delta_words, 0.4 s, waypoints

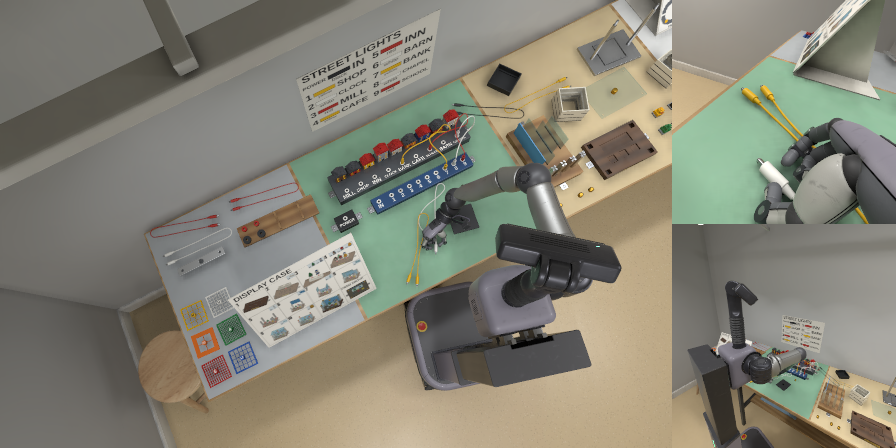R 194 1683 375, 17 82 -55, -95 -1 -30, 11, tips 14 23 90, 14 56 91, 6 37 62, -8 34 52. Base. Camera 1687, -9 96 27, 100 9 0

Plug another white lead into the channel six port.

R right 6 down 11 near 3 tipnear 1 cw 1 tipright 1 close 1t500500500i500500500m500500499r499500505 B500500500
